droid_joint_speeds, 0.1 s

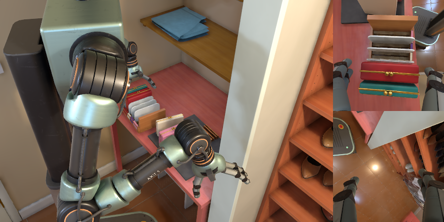R joints -23 18 142 12 -93 17, 361 -265 398, 41 0 -91, 91 -5 41, 126, tips 0 -75 146, 12 74 147, -12 74 147. L joints -29 48 61 92 -48 -28, 201 542 131, 16 -28 -95, -94 -35 -6, 126, tips 0 86 139, 12 -84 140, -12 -85 140. Torso joints 923. Base. Camera 112 -795 1185, 13 74 -66, 99 -17 0

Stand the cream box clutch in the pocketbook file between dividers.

[0.00, 0.00, 0.00, 0.00, 0.00, 0.00, 0.00, 0.000, 0.000, 0.000, 0.000, 0.000, 0.000, 0.000, 0.000, 0.000, 0.00, -0.14, 0.62, -0.70, 0.01, 0.84, 0.00, 0.000, 0.000, 0.000, 0.000, 0.000, 0.000, 0.000, 0.000, 0.000, 0.000, 0.000, 0.000, 0.00]
